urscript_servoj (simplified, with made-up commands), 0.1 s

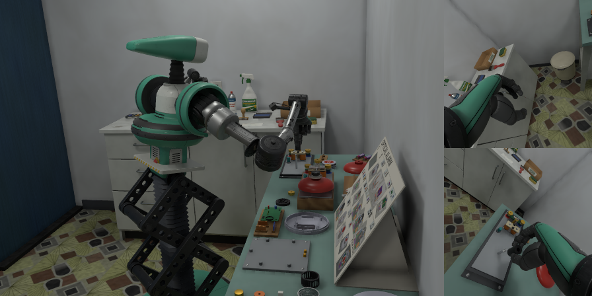R joints 34 59 -17 119 75 -76 -6, 468 -223 128, -1 0 -100, 73 69 -1, 13, tips 15 32 124, 24 60 125, 6 61 125, -10 43 56, -22 42 51. L joints 15 49 23 127 57 -100 11, 431 365 192, 0 1 -100, -100 9 0, 30, tips 15 -24 125, 24 -69 126, 6 -69 125, -10 -41 66, -21 -39 59. Torso joints 237. Base. Camera -722 -1625 648, 49 83 -28, 85 -52 -7
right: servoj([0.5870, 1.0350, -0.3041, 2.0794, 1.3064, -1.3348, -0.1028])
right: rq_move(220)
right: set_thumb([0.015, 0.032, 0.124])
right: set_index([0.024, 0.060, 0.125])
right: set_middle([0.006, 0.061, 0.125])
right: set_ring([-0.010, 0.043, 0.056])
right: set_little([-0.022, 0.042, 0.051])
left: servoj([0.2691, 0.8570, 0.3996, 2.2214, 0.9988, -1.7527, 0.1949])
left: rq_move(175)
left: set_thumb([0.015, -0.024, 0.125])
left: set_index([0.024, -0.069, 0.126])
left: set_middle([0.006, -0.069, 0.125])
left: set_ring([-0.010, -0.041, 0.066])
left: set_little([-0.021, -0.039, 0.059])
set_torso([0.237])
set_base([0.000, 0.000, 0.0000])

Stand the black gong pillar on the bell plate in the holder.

right: servoj([0.5773, 1.0149, -0.3256, 2.0815, 1.2906, -1.3178, -0.1150])
right: rq_move(255)
right: set_thumb([0.016, 0.045, 0.120])
right: set_index([0.022, 0.053, 0.123])
right: set_middle([0.006, 0.054, 0.122])
right: set_ring([-0.011, 0.043, 0.056])
left: servoj([0.2688, 0.8562, 0.4004, 2.2221, 0.9993, -1.7529, 0.1951])
left: set_middle([0.006, -0.069, 0.126])
left: set_ring([-0.010, -0.041, 0.065])
set_base([0.000, 0.000, 0.0001])
